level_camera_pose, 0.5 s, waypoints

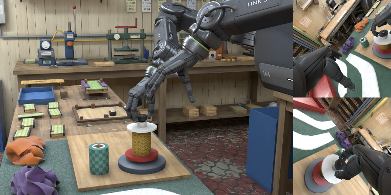R -14 296 1044, 0 100 -1, -84 -1 -54, 37, tips 10 14 104, 21 64 105, 6 64 105, -8 35 50, -18 34 45. L 56 193 834, 0 100 0, 100 0 -2, 81, tips 13 10 103, 18 -89 104, 3 -90 105, -11 -90 102, -24 -88 86. Base. Camera 459, 0 22 97, 100 0 0
R497574511500600499416499446037t500500500i500500500m500500500r500500500l500500500 L514548458500600500600500498081t500500500i500500500m500500500r500500500l500500500 B500500500

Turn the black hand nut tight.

R495566516500600499416500445050t502493500i499506500m500506500r500499505l500500504
